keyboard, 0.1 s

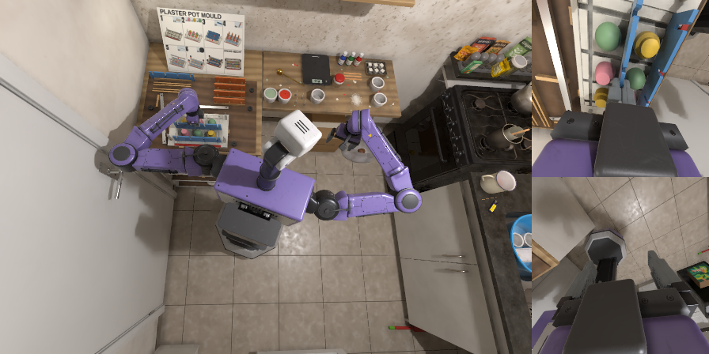R 425 964 440, 0 100 0, 94 0 -35, 94. L -239 1108 581, 0 100 0, 0 0 -100, 5. Base. Camera 1193, 9 96 27, 100 -10 0

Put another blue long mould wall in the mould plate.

L> a1 f4 x5
